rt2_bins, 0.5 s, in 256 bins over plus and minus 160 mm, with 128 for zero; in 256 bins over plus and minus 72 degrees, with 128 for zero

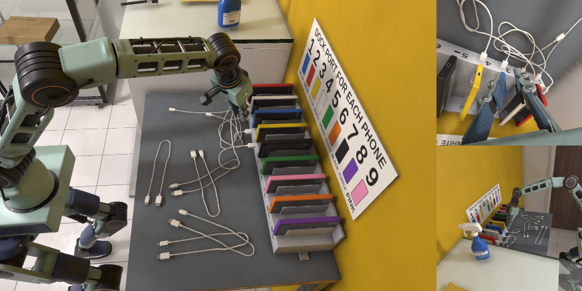R 657 152 142, 27 23 -94, -66 75 0, 22. Base. Camera 502 -477 802, 9 61 -79, 99 -10 4

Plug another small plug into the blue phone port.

0 112 154 118 129 127 181 214 128 128 128
